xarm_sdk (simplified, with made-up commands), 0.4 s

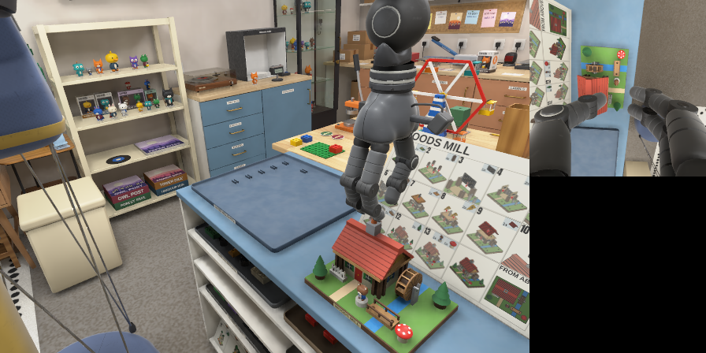R 414 -833 268, 1 0 -100, -99 17 -1, 34, tips 0 -29 176, 15 27 178, -15 27 178. Camera -47 -1036 544, 63 64 -43, 69 -72 -7
arm.set_servo_cartesian([413.6, -832.6, 267.7, -179.6, -0.1, -99.9])
arm.set_gripper_position(188)
arm.move_thumb(0.0, -28.9, 176.4)
arm.move_index(15.2, 27.4, 178.0)
arm.move_middle(-15.2, 27.3, 177.9)

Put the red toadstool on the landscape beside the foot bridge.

arm.set_servo_cartesian([422.8, -798.2, 255.2, -180.0, 0.4, -99.8])
arm.set_gripper_position(187)
arm.move_thumb(0.0, -28.3, 176.3)
arm.move_index(15.2, 27.9, 178.0)
arm.move_middle(-15.2, 27.7, 177.9)
